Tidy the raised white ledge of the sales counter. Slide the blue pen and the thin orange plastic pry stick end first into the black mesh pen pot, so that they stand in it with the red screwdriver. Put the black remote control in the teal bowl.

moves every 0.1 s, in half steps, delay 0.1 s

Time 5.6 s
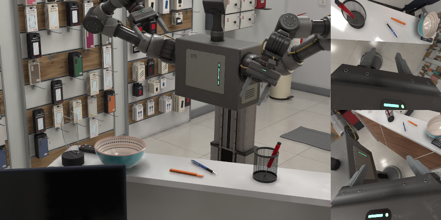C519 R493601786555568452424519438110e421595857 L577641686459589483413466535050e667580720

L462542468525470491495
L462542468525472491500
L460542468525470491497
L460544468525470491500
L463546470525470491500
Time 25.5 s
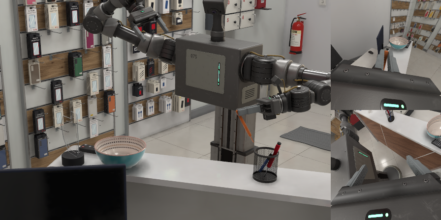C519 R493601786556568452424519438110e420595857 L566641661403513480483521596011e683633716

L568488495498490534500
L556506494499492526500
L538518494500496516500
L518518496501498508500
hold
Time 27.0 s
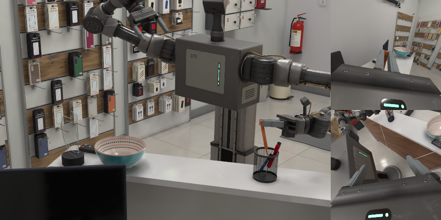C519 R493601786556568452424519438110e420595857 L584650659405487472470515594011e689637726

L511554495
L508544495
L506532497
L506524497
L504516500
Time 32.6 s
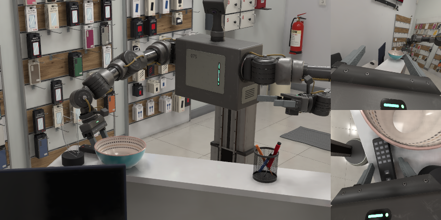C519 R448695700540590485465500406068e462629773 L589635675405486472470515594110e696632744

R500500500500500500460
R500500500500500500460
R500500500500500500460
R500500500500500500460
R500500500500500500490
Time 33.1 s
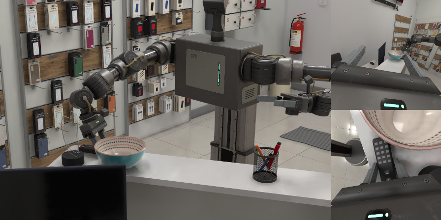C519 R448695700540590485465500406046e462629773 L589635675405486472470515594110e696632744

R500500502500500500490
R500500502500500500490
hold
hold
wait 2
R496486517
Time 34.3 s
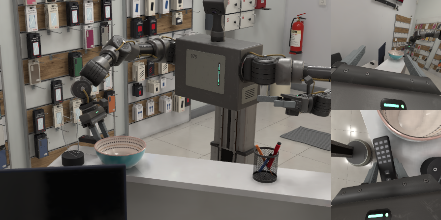C519 R447686708540590481461498408044e449613783 L589635674405486472470515594110e696632744

R534426462483530488500
R535438438482532486500
R538450425484530486500
R537458419486532485500
R539462415486532483500
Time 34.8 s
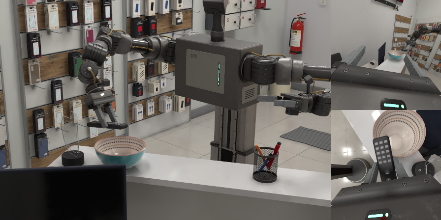C519 R453669701541582461441491420044e442608792 L589635675405486472470515594110e696632744

R537464413486532483500
R536470410486532483500
R538472405486532483500
R538478407488530485500
R535484414490528485500
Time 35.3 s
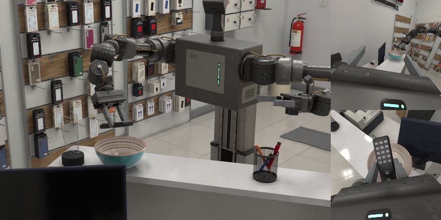C519 R464660676538570439418494443044e450613782 L589635675405486472470515594110e696632744

R527492431493524487500
R517500454495516492500
R508502477496508496500
hold
hold
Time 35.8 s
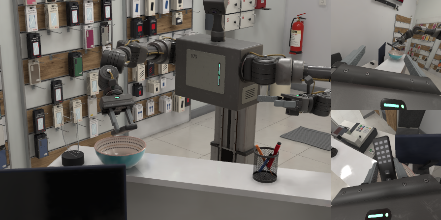C519 R471658661533563430409500458044e463617773 L590635674405486472470515594110e696632744

hold
R500520502
R500544502
R498562504
R495564507
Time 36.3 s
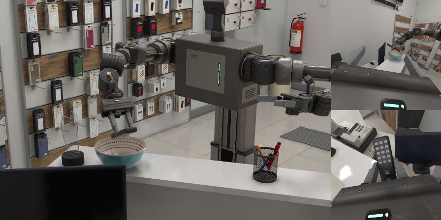C519 R471662661533563429409500458044e462620773 L590635675405486472470515594110e696632744

R495560509
R497546506
R498534504
R500528504
R500518502
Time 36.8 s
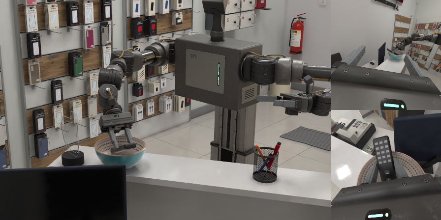C519 R470676662533562429409500458044e458628775 L589635675405486472470515594110e696632744

R500514502500500500515
hold
hold
hold
hold
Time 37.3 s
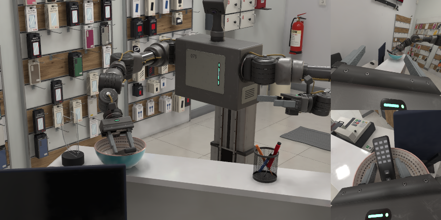C519 R470679663533562429409500458059e457630775 L589635675405486472470515594110e696632744

hold
R499482506
R498460514
R499438526e467466526
R502426536502500500509e461464530
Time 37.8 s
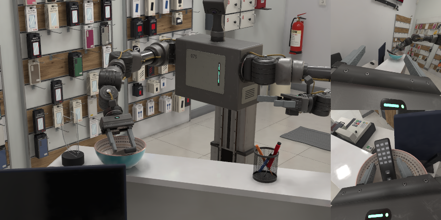C519 R470676663532562429409500458059e455628776 L589635674405486472470515594110e696632744

R507414544
R511416547500500500540
R513420547500500500535
R513428545500500500531
R512444535
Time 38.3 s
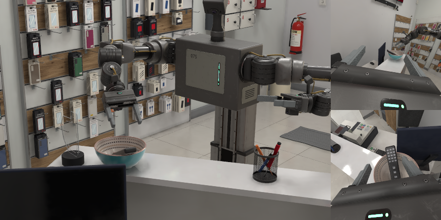C519 R471656674532563429409499459094e445618786 L589635675405486472470515594110e696632744

R509462525
R505482511
hold
hold
hold
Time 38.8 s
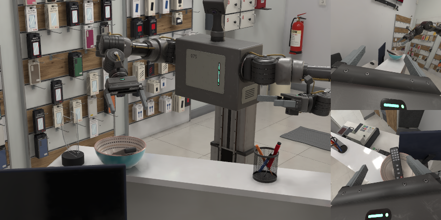C519 R473647680532563429409499459110e442613790 L589635675405486472470515594110e696632744

R500500502
hold
hold
hold
hold
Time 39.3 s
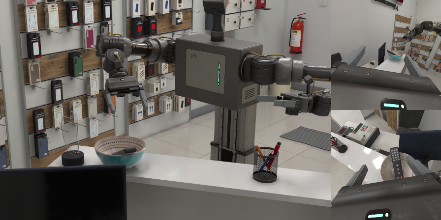C519 R473647680532563429409500459110e442613790 L589635675405486472470515594110e696632744

hold
hold
hold
hold
hold
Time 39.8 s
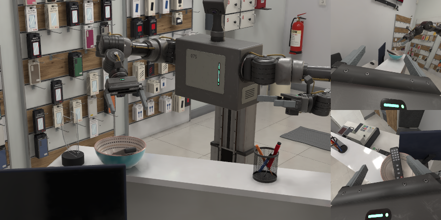C519 R473647680532563429409500459110e442613790 L589635675405486472470515594110e696632744

done
